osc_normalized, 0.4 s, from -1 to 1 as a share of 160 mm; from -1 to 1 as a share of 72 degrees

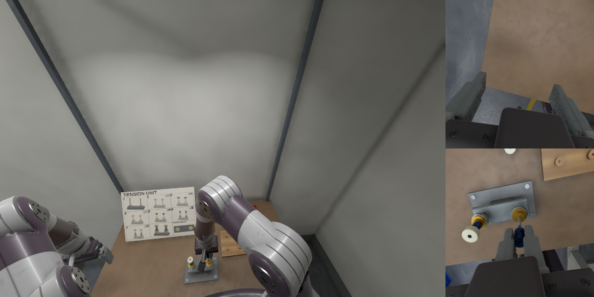R 328 -19 173, -1 0 -100, -13 -99 0, 15. L 380 429 237, 0 0 -100, 0 -100 0, 94. Base. Camera 28 -18 959, 81 -19 -56, -23 -97 0

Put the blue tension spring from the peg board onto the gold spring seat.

[0.003, -0.001, -0.109, 0.000, 0.000, 0.000, 0.81, 0.000, 0.000, 0.000, 0.000, 0.000, 0.000, -1.00, 0.000, 0.000, 0.000]
